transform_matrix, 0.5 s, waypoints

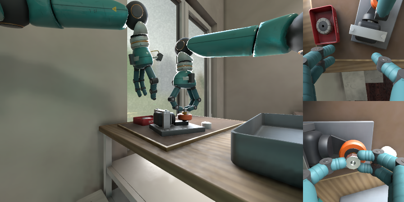R 617 -50 76, 0 0 -100, 50 -86 0, 15, tips 0 -19 130, 12 14 131, -12 13 131. L 574 84 141, 29 -9 -95, -77 -61 -17, 64, tips 0 41 146, 12 -40 146, -12 -41 147. Base. Head 8 0. Camera 173 12 115, 99 14 0, 14 -99 0
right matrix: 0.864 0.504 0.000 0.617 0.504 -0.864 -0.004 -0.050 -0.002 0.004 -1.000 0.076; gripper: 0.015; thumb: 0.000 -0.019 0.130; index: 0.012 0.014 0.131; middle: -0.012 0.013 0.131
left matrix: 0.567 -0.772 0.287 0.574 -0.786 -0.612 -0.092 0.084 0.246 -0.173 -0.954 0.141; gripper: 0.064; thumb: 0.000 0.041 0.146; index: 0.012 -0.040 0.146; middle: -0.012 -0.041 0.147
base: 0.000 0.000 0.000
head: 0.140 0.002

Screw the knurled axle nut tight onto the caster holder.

right matrix: 0.987 -0.159 0.001 0.615 -0.159 -0.987 -0.006 -0.048 0.002 0.006 -1.000 0.075; gripper: 0.019; thumb: 0.000 -0.022 0.130; index: 0.012 0.016 0.131; middle: -0.012 0.015 0.131
left matrix: 0.567 -0.772 0.287 0.574 -0.786 -0.612 -0.092 0.084 0.247 -0.173 -0.953 0.141
base: 0.000 0.000 0.001
